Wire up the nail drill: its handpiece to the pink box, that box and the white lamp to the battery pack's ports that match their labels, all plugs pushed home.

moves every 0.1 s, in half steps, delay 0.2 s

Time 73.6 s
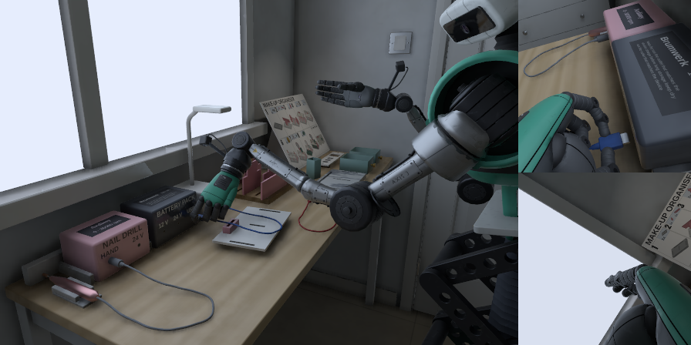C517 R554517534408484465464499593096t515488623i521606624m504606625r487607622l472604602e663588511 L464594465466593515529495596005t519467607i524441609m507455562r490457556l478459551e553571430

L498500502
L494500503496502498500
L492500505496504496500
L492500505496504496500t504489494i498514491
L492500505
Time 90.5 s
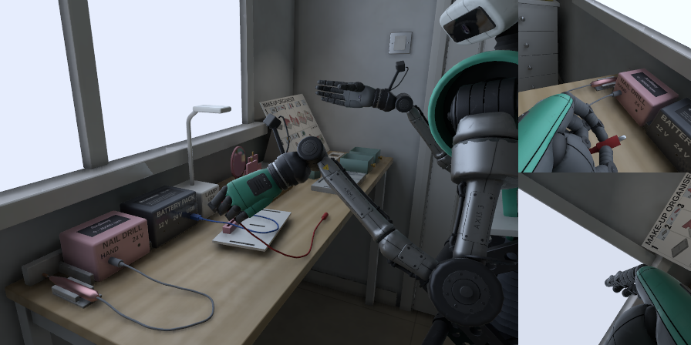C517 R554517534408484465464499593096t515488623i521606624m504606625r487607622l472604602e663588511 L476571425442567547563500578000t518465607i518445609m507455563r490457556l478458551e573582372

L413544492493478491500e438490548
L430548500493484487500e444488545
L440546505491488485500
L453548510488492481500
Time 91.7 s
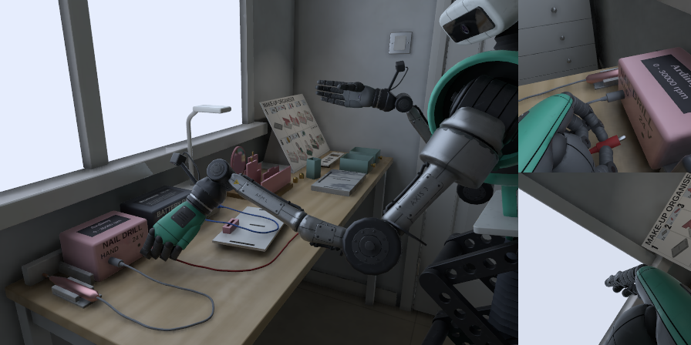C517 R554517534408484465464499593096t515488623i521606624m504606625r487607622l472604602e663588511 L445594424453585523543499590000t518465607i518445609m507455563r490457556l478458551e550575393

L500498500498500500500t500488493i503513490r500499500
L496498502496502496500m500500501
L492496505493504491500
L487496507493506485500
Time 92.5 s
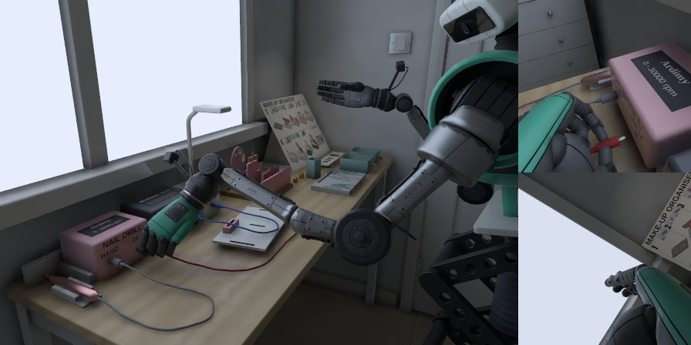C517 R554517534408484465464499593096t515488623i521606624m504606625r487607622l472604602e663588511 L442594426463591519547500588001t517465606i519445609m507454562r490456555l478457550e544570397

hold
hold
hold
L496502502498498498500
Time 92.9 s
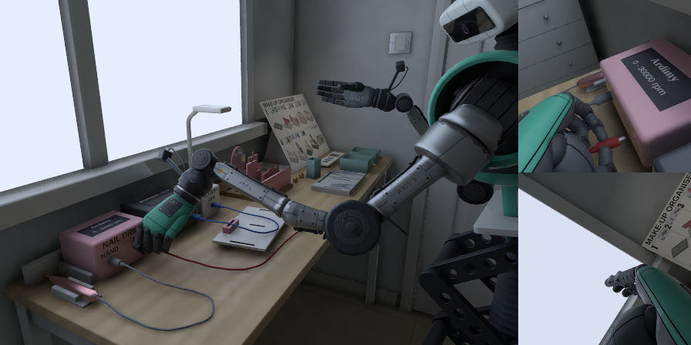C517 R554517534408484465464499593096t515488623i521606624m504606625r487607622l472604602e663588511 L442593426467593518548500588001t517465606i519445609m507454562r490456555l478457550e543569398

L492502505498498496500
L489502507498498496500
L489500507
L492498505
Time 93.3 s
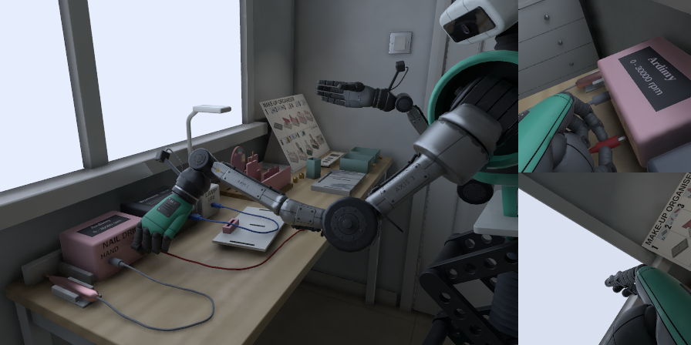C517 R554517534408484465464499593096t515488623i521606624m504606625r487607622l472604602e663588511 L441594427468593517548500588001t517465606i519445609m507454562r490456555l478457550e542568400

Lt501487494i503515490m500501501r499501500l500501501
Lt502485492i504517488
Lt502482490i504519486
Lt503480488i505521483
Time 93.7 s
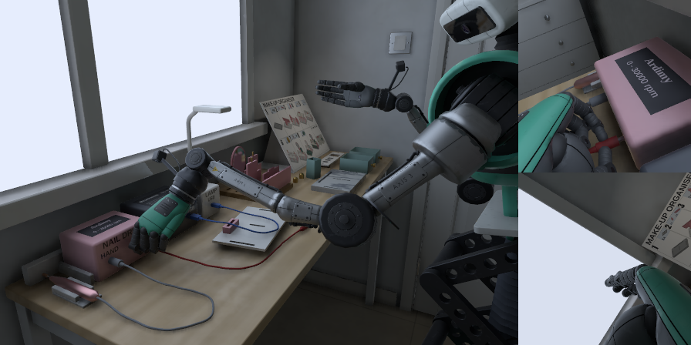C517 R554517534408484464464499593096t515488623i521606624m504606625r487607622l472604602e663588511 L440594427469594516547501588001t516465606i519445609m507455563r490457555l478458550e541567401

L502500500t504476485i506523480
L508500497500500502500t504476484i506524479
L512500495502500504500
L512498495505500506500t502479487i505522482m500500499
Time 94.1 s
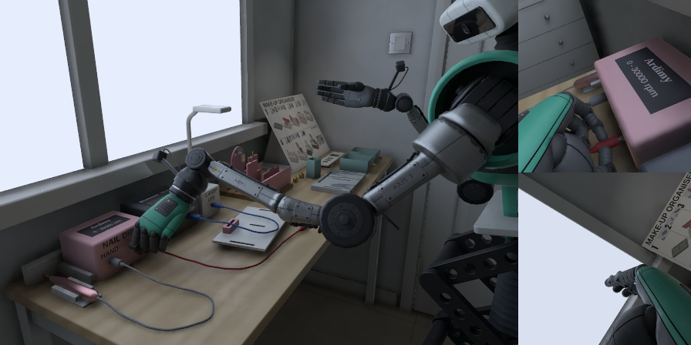C517 R554517534408484465464499593096t515488623i521606624m504606625r487607622l472604602e663588511 L440594427468593516547501588000t517465606i519445609m507455563r489457556l478458551e541568401

L508496495505500506500t502483491i504518486m500499498r500499499l500499499
L504498498t501488494i503514490
Lt501489494
Lm500500501
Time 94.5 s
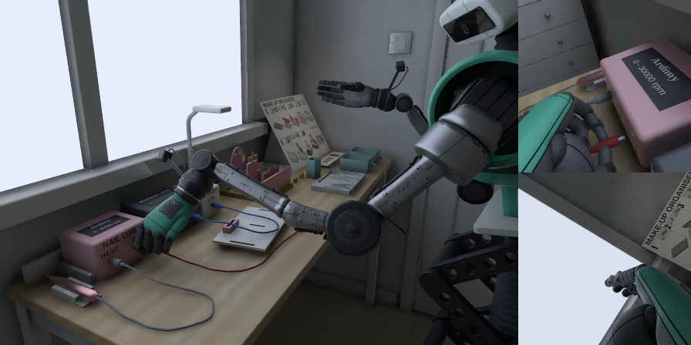C517 R554517534408484465464499593096t515488623i521606624m504606625r487607622l472604602e663588511 L442594426465592518547500588001t517465607i519445609m507454561r489456555l477458550e543570398

hold
hold
L498498500498500498500
L496498502495498494500r500500501l501501501
L494498503495498492500
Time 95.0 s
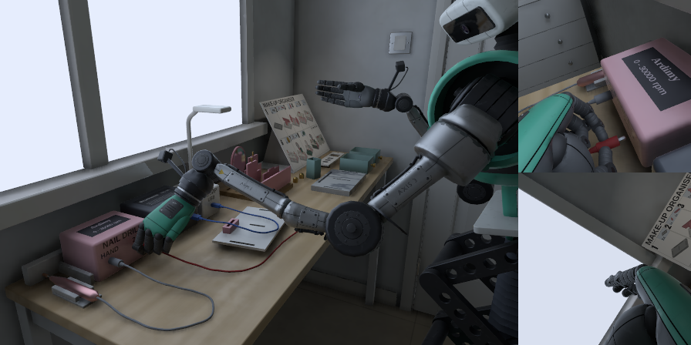C517 R554517534408484465464499593096t515488623i521606624m504606625r487607622l472604602e663588511 L442594426465592518547500588001t517466606i519445609m507454562r490456555l477457550e543569399

L492498505
L492498503
L492498505
L494500503
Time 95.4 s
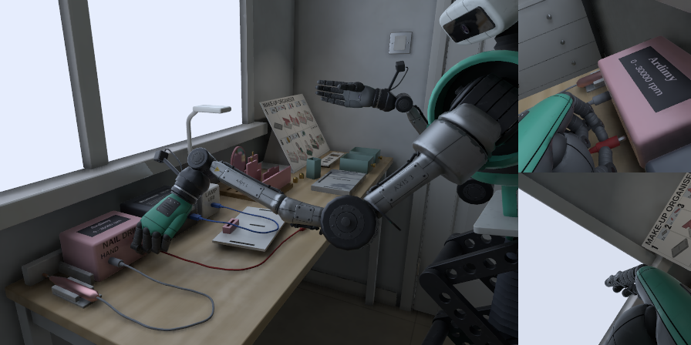C517 R554517534408484465464499593096t515488623i521606624m504606625r487607622l472604602e663588511 L440594427469594516546501589001t517466606i519445609m507454562r490456556l478458551e541567401

L496498502500500500500
L498498502t502486493i503516489
Lt502483491i504518487
Lt503481489i505520484
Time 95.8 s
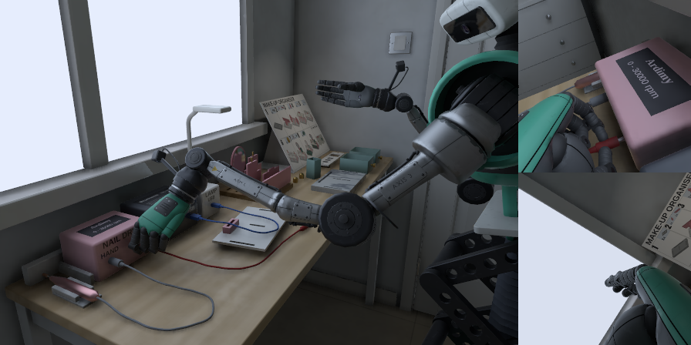C517 R554517534408484465464499593096t515488623i521606624m504606625r487607622l472604602e663588511 L440594427469594515546501589001t516466606i519445609m507454562r490456556l478458551e540567402

Lt503478487i505522482
L498500504500498500500t504475484i506524479
L495500507500492500500
L491500509500486500500
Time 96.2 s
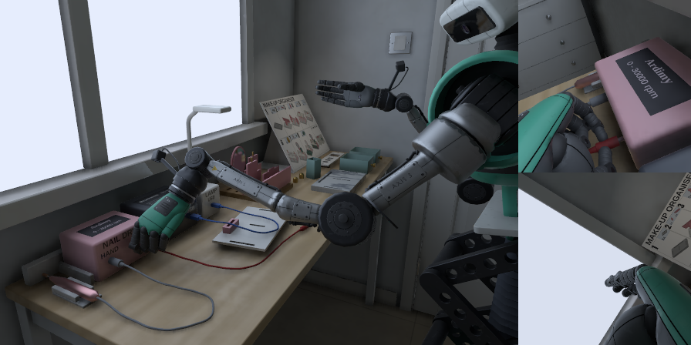C517 R554517534408484465464499593096t515488623i521606624m504606625r487607622l472604602e663588511 L440594427469594515546501589001t516465606i519445609m507454562r490456556l478458551e540567402

L487500511500482500500
L485498511500482500500
L485498509500486502500
L487498507500492502500
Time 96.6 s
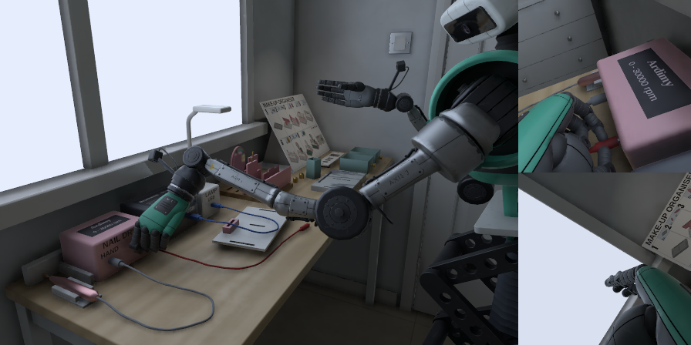C517 R555517534408484465464499593096t515488623i521606624m504606625r487607622l472604602e663588511 L439594428468594512537500593000t515465606i519445609m507454562r490456556l478458551e538564407

L489500507
L490498505500498500500
L494498505
hold
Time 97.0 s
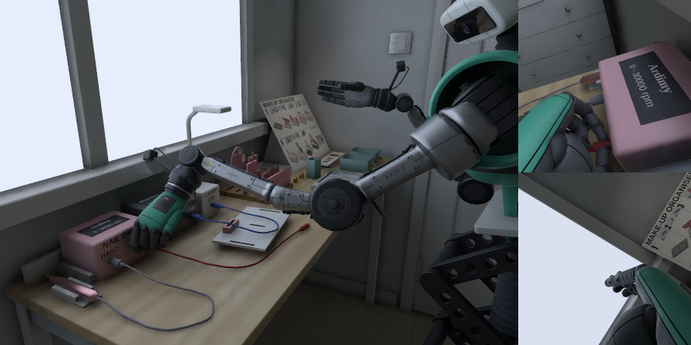C517 R554517534408484465464499593096t515488623i521606624m504606625r487607622l472604602e663588511 L437594428467594510532501595000t513465606i519445609m507454562r490456556l478458551e537562409

hold
L496498504500506500500
L498498502500512500500
L500498500500516500500
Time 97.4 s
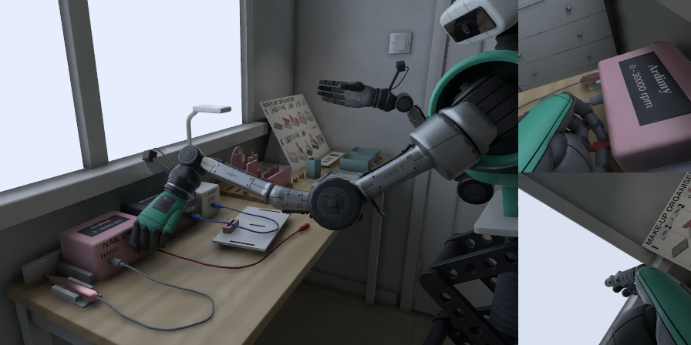C517 R554517534408484465464499593096t515488623i521606624m504606625r487607622l472604602e663588511 L437594428467594510532501595000t513464606i519445609m507454562r490456556l478458551e537562409

L502498498500518500500
L502498498500518500500e505508471
L502498498500514500500
L502498500t506478485i505523480
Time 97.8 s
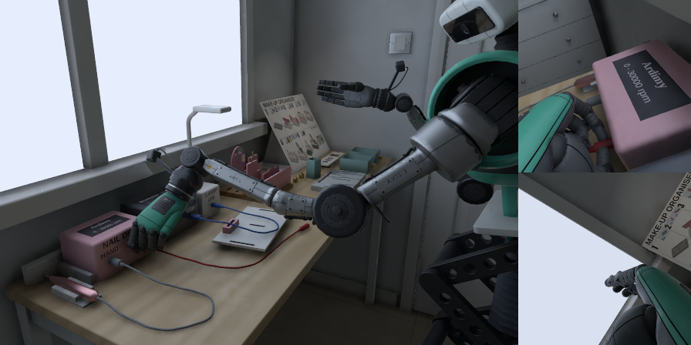C517 R554517534408484465464499593096t515488623i521606624m504606625r487607622l472604602e663588511 L438594428468594514544501590000t515465606i519445609m507454562r490456556l478458551e539565404

Lt506477485i506523480
Lt506476484i506524479
hold
hold
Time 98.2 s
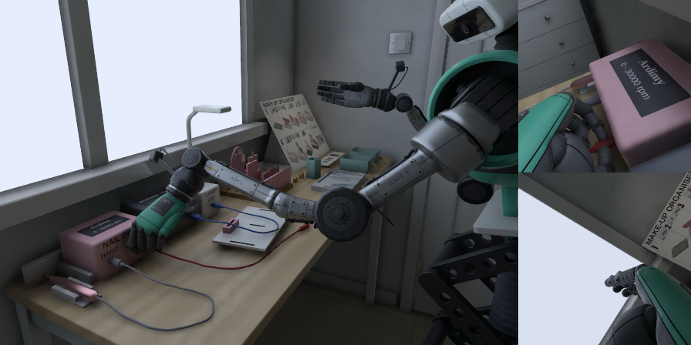C517 R554517534408484465464499593096t515488623i521606624m504606625r487607622l472604602e663588511 L438594428469594515546501589000t516465606i519445609m507454562r490456556l478458551e539565403

Lt503487493i503514491
Lt499500500i500501500
Lt500501500i500499500
Lt500502500i500498500
Lt500502499i500498499
Lt500503499i500498499
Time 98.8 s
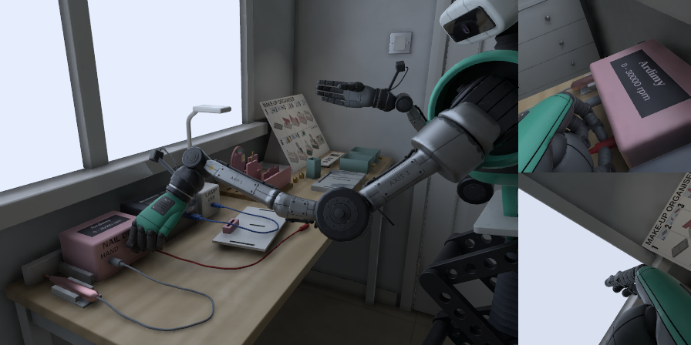C517 R554517534408484465464499593096t515488623i521606624m504606625r487607622l472604602e663588511 L438594428469594515546501589002t516466607i518443610m507454562r490456556l478458551e539565403

Lt500506500i499492499m500501504r500502503l501501503
Lt501504500i499493499m500501506r500501503l500501503
Lt501501500i499496499r500502506l501502506
Lm500500506r500501503l500501504
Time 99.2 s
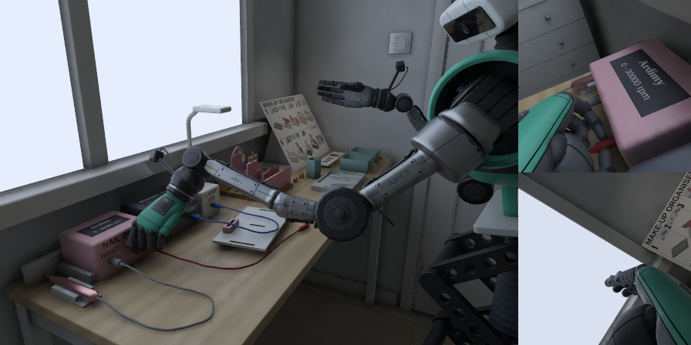C517 R554517534408484465464499593096t515488623i521606624m504606625r487607622l472604602e663588511 L438594428469594515546501589009t516471606i518438608m507455564r490458557l478459552e539565403

L504490498m500500505l500500503
L509474493t501499500m500501505r500500502l500500502
L523456488502502500500t501503500i500497500
L537444483504504502500t500503500r500500502
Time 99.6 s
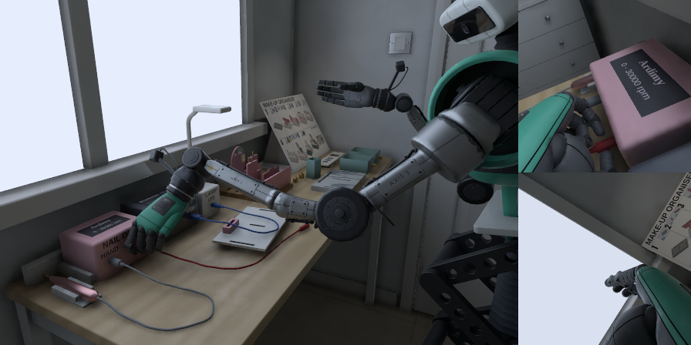C517 R554517534408484465464499593096t515488623i521606624m504606625r487607622l472604602e663588511 L438593428469594515546501589010t517471606i518436608m507456572r490459561l478460557e539565402

L547448488507510507500m500500501r500500502l501500501
L546462498513520513500r500500502
L543480508518526516500
L537488513520530518500r500501501l500501501
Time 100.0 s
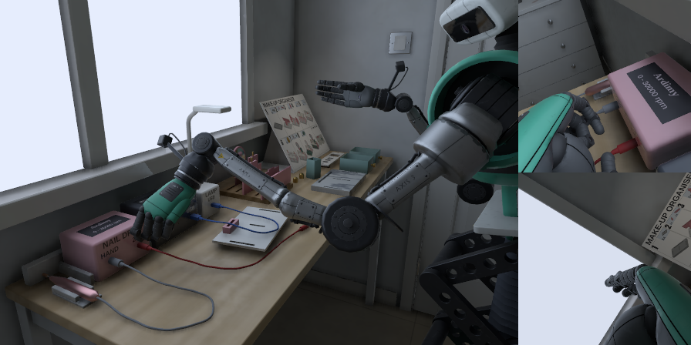C517 R554517534408484464464499593096t515488623i521606624m504606625r487607622l472604602e663588511 L446583426466592520550500586013t517473606i518433608m507456574r490459564l478460559e544570394

L535490515520530520500r500501501
L535488515520530520500
L538490517520530518500
L538490517520532518500e554518455
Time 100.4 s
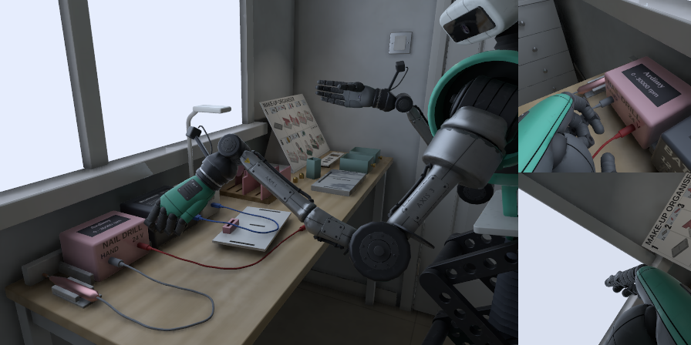C517 R554517534408484464464499593096t515488623i521606624m504606625r487607622l472604602e663588511 L453580429460583539567498574014t517473606i518433608m507456574r490460566l478461560e555577384

L540492516518532516500e552514453
L542492516515534515500e550508455
L544494518513536511500
L544494518511538509500
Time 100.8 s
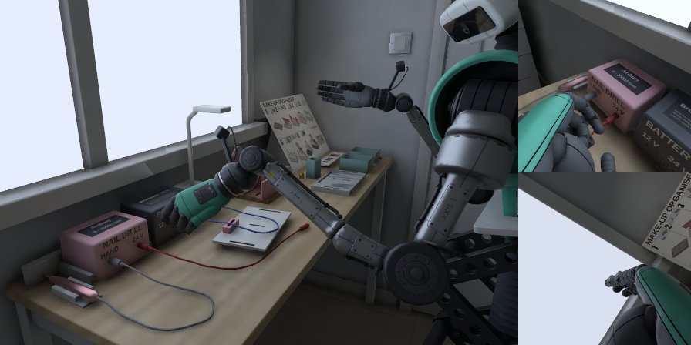C517 R554517534408484464464499593096t515488623i521606624m504606625r487607622l472604602e663588511 L461578433461573557582499557014t517473606i518433608m507456574r490460566l478461560e565580375

L546498520509540505500
L546498520506540503500
L548498522504540502500
L548498522500540502500
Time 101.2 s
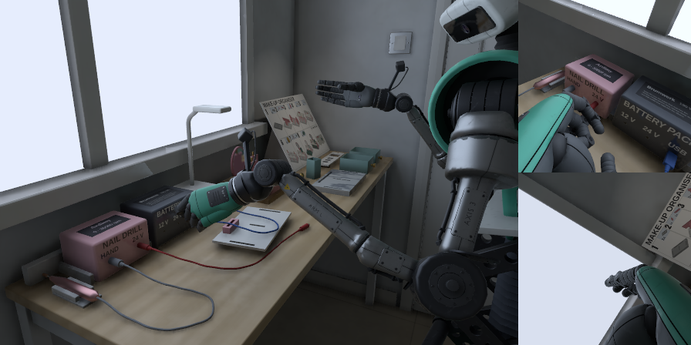C517 R554517534408484464464499593096t515488623i521606624m504606625r487607622l472604602e663588511 L470577438475567570594501534014t517473606i518433608m507456574r490460566l478461560e572579367

L548498522500542500500
L548498522500542500500
L548500522500542498500
L548500522498540498500
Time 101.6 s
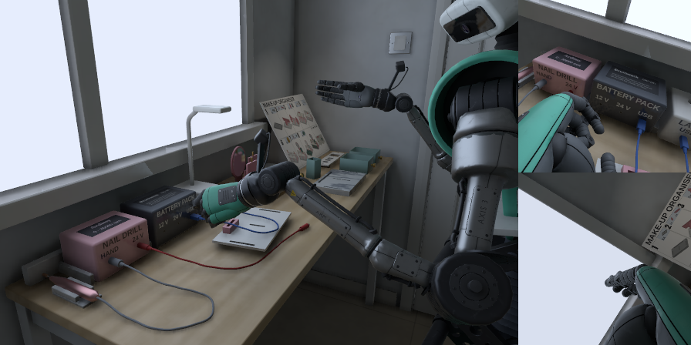C517 R554517534408484465464499593096t515488623i521606624m504606625r487607622l472604602e663588511 L481576442494567574600501506014t517473606i518433608m507456574r490460566l478461560e573574360

L548498522500540500500
L548498524500542500500
L551500526500542500500
L551502526498540500500
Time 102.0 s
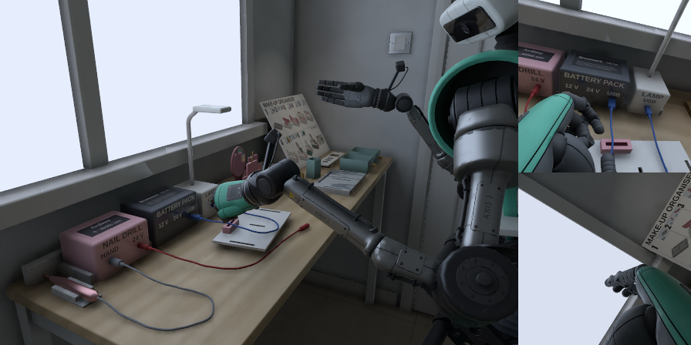C517 R554517534408484465464499593096t515488623i521606624m504606625r487607622l472604602e663588511 L492576447515567573598502479014t517473606i518433608m507456574r490460566l478461560e572571356

L555510527496540500500
L559516529494538501500
L563522530492534503500
L563528530490528505500
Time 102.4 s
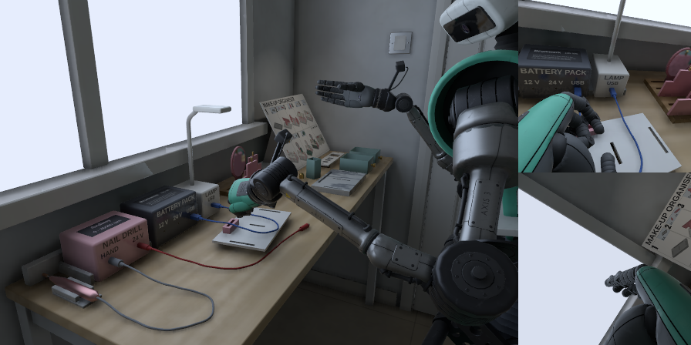C517 R554517534408484465464499593096t515488623i521606624m504606625r487607622l472604602e663588511 L503578452534569564588501452014t517473606i518433608m507456574r490460566l478461560e569569356

L561536529489522507500
L559542527489518509500
L552540523489512509500
L542532518493508507500
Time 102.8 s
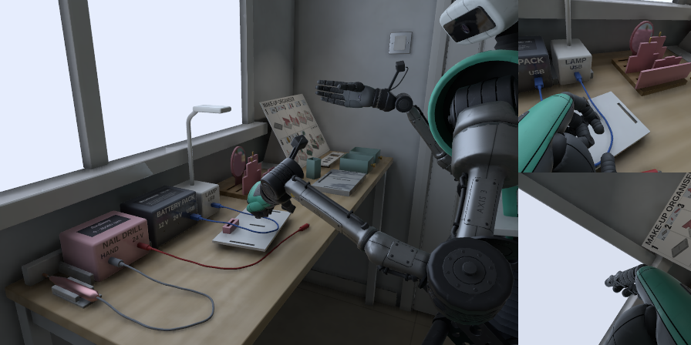C517 R554517534408484465464499593096t515488623i521606624m504606625r487607622l472604602e663588511 L516584458542575552578500437014t517473606i518433608m507456574r490460566l478461560e569568355

L525520512494504505500
L511510505
hold
hold
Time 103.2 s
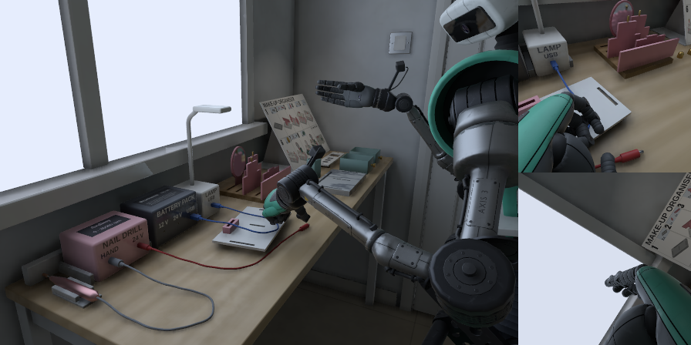C517 R554517534408484465464499593096t515488623i521606624m504606625r487607622l472604602e663588511 L523590461541579546574500433014t517473606i518433608m507456574r490460566l478461560e570569355

hold
L506504501496500502500
L513510507491498507500
L521518510485498511500
L525522514483496516500
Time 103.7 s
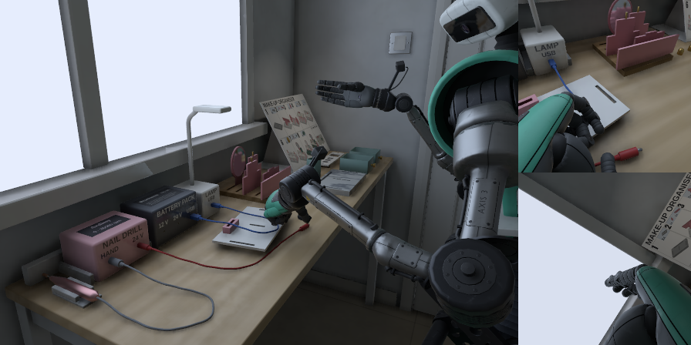C517 R554517534408484465464499593096t515488623i521606624m504606625r487607622l472604602e663588511 L524592461539581544575500433014t517473606i518433608m507456574r490460566l478461560e570568355

L525524514483496516500
L521524512485496513500
L515522511489498509500
L513520509
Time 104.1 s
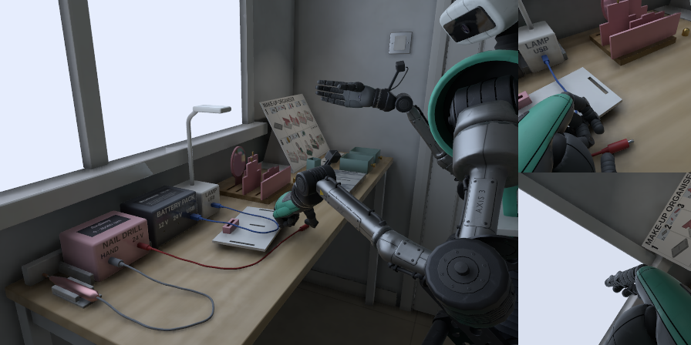C517 R554517534408484465464499593096t515488623i521606624m504606625r487607622l472604602e663588511 L528597464530589535576500436014t517473606i518433608m507456574r490460566l478461560e570569356

L509520505496500502500
L506520503
L502512502
hold
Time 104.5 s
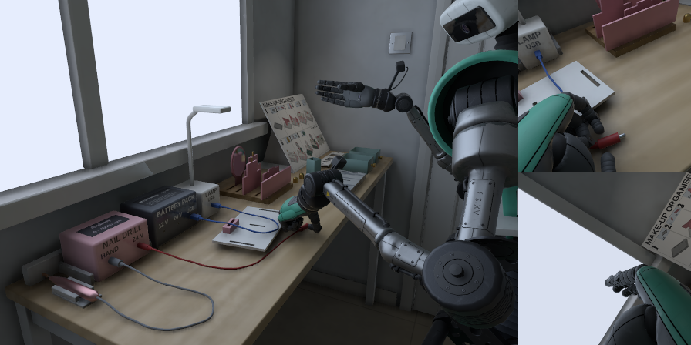C517 R554517534408484465464499593096t515488623i521606624m504606625r487607622l472604602e663588511 L530601465527591532577500436014t517473606i518433608m507456574r490460566l478461560e570570357

hold
Lt500498500i500503500
L500500500t500495500i500505500
hold
Li501505500
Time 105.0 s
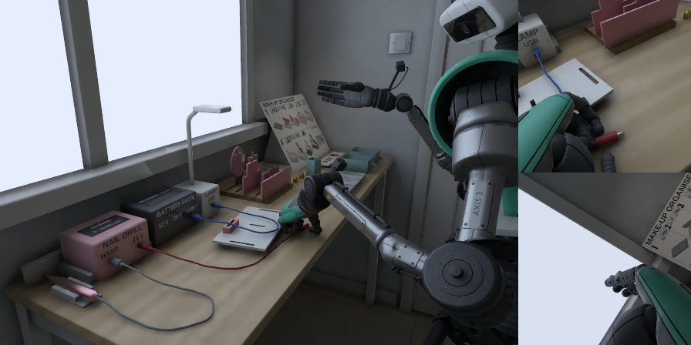C517 R554517534408484465464499593096t515488623i521606624m504606625r487607622l472604602e663588511 L530601465527591532577500436011t517472606i518435608m507456574r490460566l478461560e571571357

Li501505500
Lt501499500i501505500
Lt500498500i500505500
Lt500497500i500505500
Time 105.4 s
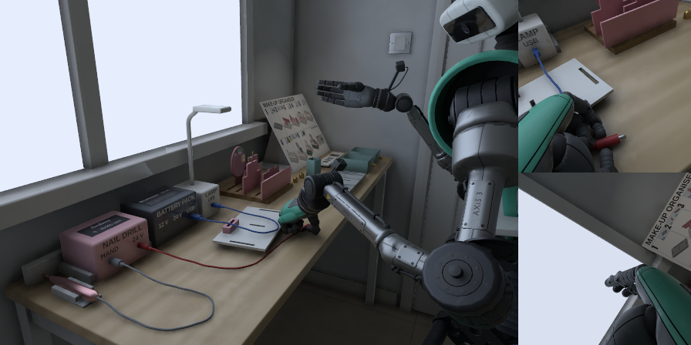C517 R554517534408484465464499593096t515488623i521606624m504606625r487607622l472604602e663588511 L530602465527591532577500436004t517468606i519441608m507456574r490460566l478461560e571571357

Lt500496500i500505500
Lt500500499i500501499
Lt501497498i501503497m500500499r500500499l501499499
Lt501494497i501506496m500500497r500500497l501500497
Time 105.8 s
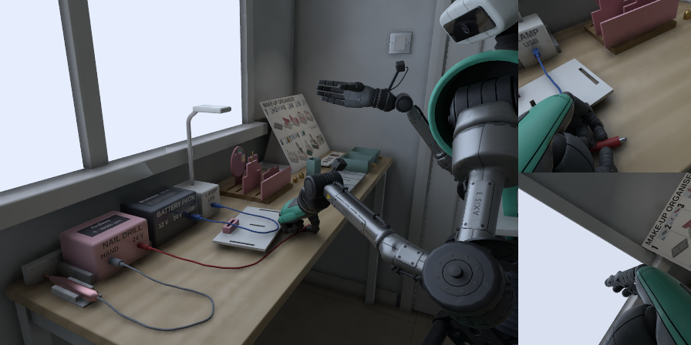C517 R554517534408484465464499593096t515488623i521606624m504606625r487607622l472604602e663588511 L530601465527591532577500436001t517466607i518444609m507456574r490460566l478461560e570571357

Lt501493497i501507496l501499497
Lt500492496i501508496m500500497r500500497
Lt500495498i501506498m500500497r500500497l501499497
Lt500497499i501504498m500500497
